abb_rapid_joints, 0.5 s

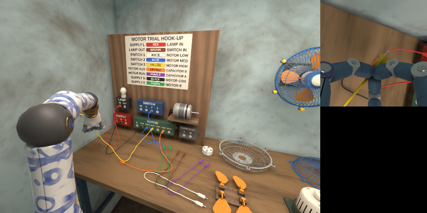R joints -11 2 23 101 10 43 40, 470 307 154, 39 42 -82, 92 -27 29, 2, tips 0 -9 133, 6 4 130, -8 7 133. Torso joints 326. Base. Camera -66 -306 547, 88 35 -33, 37 -93 2
MoveAbsJ [-11.1,2.3,22.6,101.4,10.0,43.0,40.1], vmax, fine, tool0;
g_MoveTo 1.9;
Set_thumb [0.0,-9.2,132.6];
Set_index [6.1,3.6,130.5];
Set_middle [-8.3,6.5,132.9];
Set_torso [326.0];
Set_base [0.0,0.0,0.0];

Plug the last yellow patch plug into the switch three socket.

MoveAbsJ [-10.6,-8.9,23.6,92.6,0.3,61.5,65.0], vmax, fine, tool0;
g_MoveTo 0.0;
Set_thumb [0.0,-2.2,128.6];
Set_index [0.9,0.5,127.3];
Set_middle [-0.3,0.5,126.9];
